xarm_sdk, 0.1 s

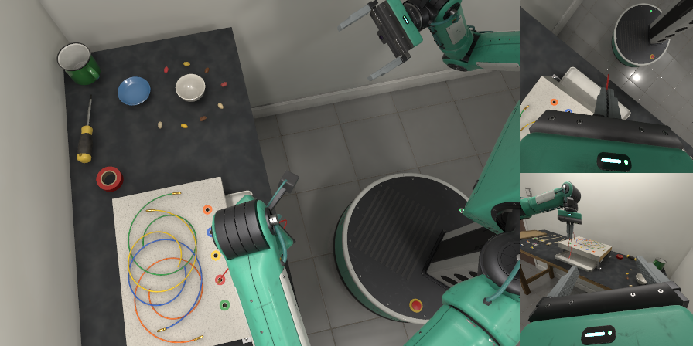R 486 -20 1074, 40 91 -7, 87 -36 34, 110. L 446 374 1008, -9 -29 -95, -96 27 0, 1. Camera 391 508 1746, 17 -27 -95, -84 -54 0
right.set_servo_cartesian([485.6, -20.4, 1074.4, 102.0, -69.7, 144.9])
right.set_gripper_position(850)
left.set_servo_cartesian([446.2, 374.1, 1008.5, 179.7, -17.9, -105.6])
left.set_gripper_position(11)

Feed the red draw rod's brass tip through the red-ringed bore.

right.set_servo_cartesian([485.5, -20.3, 1074.4, 101.8, -69.7, 145.1])
left.set_servo_cartesian([446.8, 369.7, 991.4, 179.7, -17.9, -105.6])
left.set_gripper_position(1)
